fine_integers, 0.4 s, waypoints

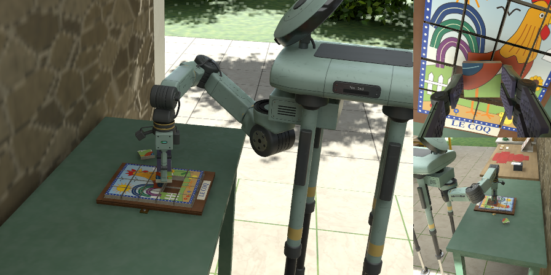R 516 204 909, 1 1 -100, 40 -92 0, 49. Base. Camera -66 1531 1676, 29 -87 -41, -94 -33 2
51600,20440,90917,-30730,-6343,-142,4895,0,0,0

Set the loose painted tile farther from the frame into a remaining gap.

49505,16607,89654,-31328,-2568,31,3948,-8,-2,0
